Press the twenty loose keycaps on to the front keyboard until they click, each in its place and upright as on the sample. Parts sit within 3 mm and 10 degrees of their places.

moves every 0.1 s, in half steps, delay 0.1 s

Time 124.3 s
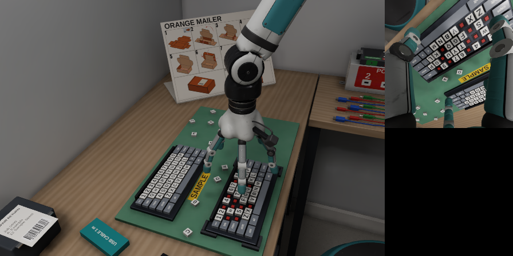C534 R528632407500600500408500538159t500411647i603466637m552571647r448571647l395466636e587486412

Ri509497493l492497493
Rr500501500
R504498500498504501500t500505500m498498500r502498500
R504498498500512500500t500509500i501500499m496495500r505494500
R505502497500524500500t500511500m494493500r506492500
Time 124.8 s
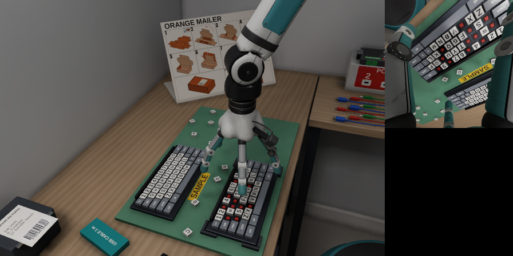C534 R528632407500600500409500542156t500415647i612463629m551570647r450569647l390464632e587486412

R506506495501540502500t500510500m494492500r506492500
R508508494501554502500t500507500m494492500r506492500
R509508491500564500500t500506500m494491500r506492500
R511508490500570500500t500505500m494492500r506491500
R510510488500570500500t500505500m494492500r506491500
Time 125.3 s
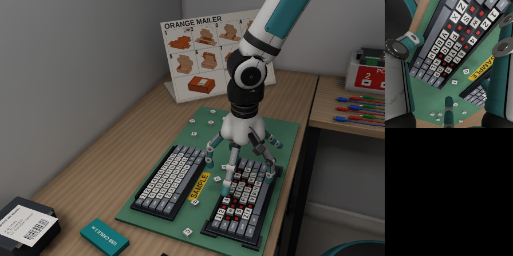C534 R530635404500600500442500581125t500428647i611464631m541557647r459556647l390464632e587488410

R510510488500570500500t500506500m494491500r506491500
R509510491500570500500t500507500m494491500r507491500
R511510490500570500500t500508500m494491500r507491500
R511510490501572502500t500508500m494491500r507491500
R509508491501568502500t500508500m493491500r507491500
